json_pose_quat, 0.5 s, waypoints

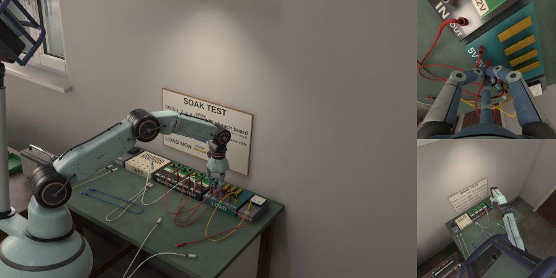R 593 -268 94, 0 -1 -100, 49 -87 1, 1, tips 0 -7 146, 6 4 145, -10 5 148. Base. Camera -760 -1142 1131, 74 51 -45, 58 -81 3
{"arm": {"position": [0.593, -0.268, 0.094], "rotation": [0.004, 0.967, 0.256, 0.001], "gripper": 0.001, "thumb": [0.000, -0.007, 0.146], "index": [0.006, 0.004, 0.145], "middle": [-0.010, 0.005, 0.148]}, "base": [0.000, 0.000, 0.000]}

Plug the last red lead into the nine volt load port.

{"arm": {"position": [0.598, -0.266, 0.090], "gripper": 0.000, "thumb": [0.000, -0.005, 0.145], "index": [0.004, 0.003, 0.146], "middle": [-0.005, 0.003, 0.146]}}
